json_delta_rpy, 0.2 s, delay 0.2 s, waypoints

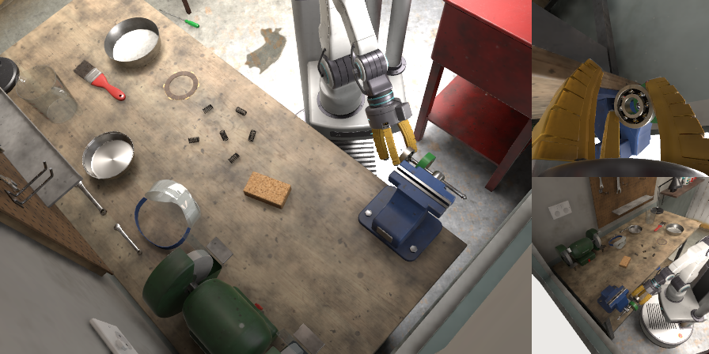R 387 124 28, 68 25 -69, -38 92 -4, 59. Camera 958 -56 1129, -43 -13 -89, -1 99 -14

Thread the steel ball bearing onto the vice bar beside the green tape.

{"arm": {"position": {"x": 21.9, "y": 23.2, "z": -0.1}, "rotation": {"roll": 1.5, "pitch": 1.2, "yaw": 0.1}, "grip": 0.43}}
